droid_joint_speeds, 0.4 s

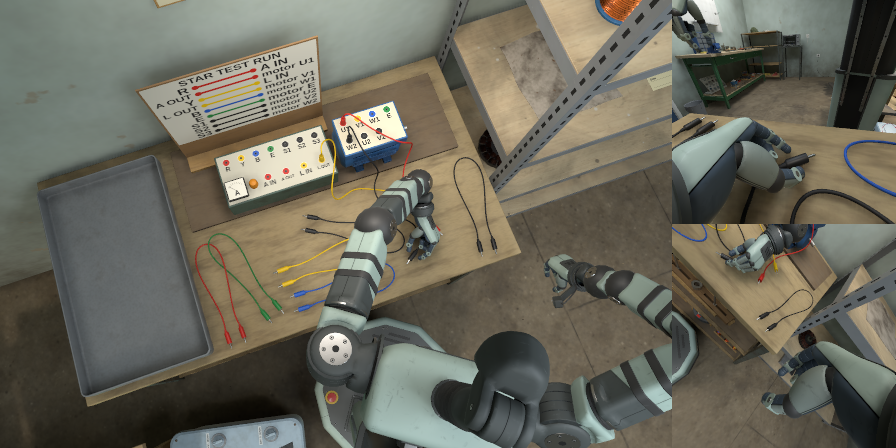R joints 143 35 5 129 16 1 -54, 383 -256 971, -29 -16 -94, 81 49 -33, 17, tips 13 19 104, 12 60 105, 6 36 62, -8 34 55. L joints 77 0 28 41 0 -85 -88, 395 70 835, -66 24 -71, 35 94 -1, 13, tips 12 -21 104, 13 -57 105, 5 -36 62, -9 -34 56. Torso joints 813. Base. Camera 79 207 2268, 23 6 -97, 26 -97 0

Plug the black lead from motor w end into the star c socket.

[0.00, 0.00, 0.00, 0.00, 0.00, 0.00, 0.00, 0.79, 0.000, 0.000, 0.000, 0.000, 0.000, 0.000, 0.000, 0.000, 0.000, 0.000, 0.000, 0.000, -0.08, -0.06, -0.04, -0.15, -0.02, -0.08, -0.02, 0.84, 0.000, 0.000, 0.000, 0.000, 0.000, 0.000, 0.000, 0.000, 0.000, 0.000, 0.000, 0.000, 0.000, 0.000, 0.000, 0.000]
